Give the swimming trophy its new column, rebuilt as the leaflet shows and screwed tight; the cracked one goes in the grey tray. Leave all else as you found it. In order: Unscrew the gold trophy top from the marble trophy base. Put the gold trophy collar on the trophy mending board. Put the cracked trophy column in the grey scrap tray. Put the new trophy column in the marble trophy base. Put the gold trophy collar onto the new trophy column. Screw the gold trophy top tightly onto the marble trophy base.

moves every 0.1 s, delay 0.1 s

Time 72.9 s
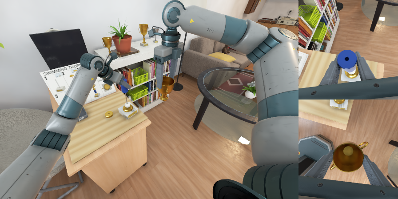C541 R520578365500600500570500571080e600531347 L466603396534578552584500446039e411600300

hold
hold
L500499498
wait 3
L499504499
L499511498
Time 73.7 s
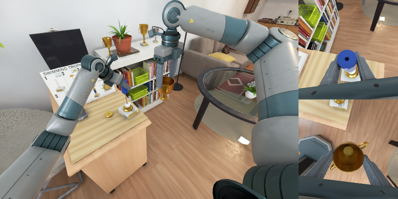C541 R520578365500600500570500571080e600531347 L466605396534578552584500446039e411601299

L499523498
L499533498
L500541499
L500544499e504525487
L500540498
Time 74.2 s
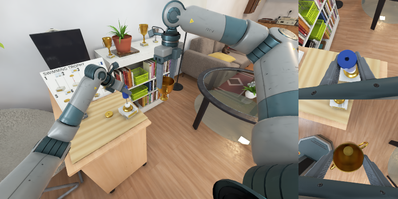C541 R520578365500600500570500571080e600531347 L466614396534578552584500446039e411607296

L500532498
L499523498
L499516498
L499509499
L500504499500500500523
